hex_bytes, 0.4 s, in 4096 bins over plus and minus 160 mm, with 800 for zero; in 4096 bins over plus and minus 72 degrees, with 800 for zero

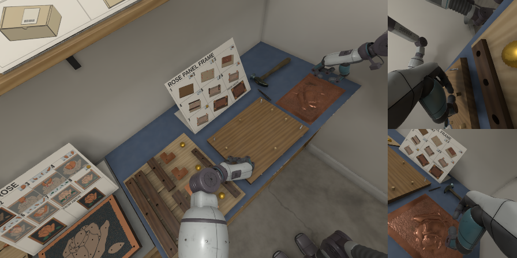R 514 700 652, -2 100 2, -77 -3 64, 12, tips 25 36 133, 26 81 135, 8 55 93. L 76 757 305, 13 61 78, -98 -1 17, 0, tips 25 -44 133, 28 -69 136, 9 -55 79. Base. Camera 1607, -14 84 53, 99 16 0

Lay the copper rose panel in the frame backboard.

5004FF87D7ED7E9B21E708008008008008008008008008005347888A174296C6EAE577FF8768017F37787F380080E89A800800800
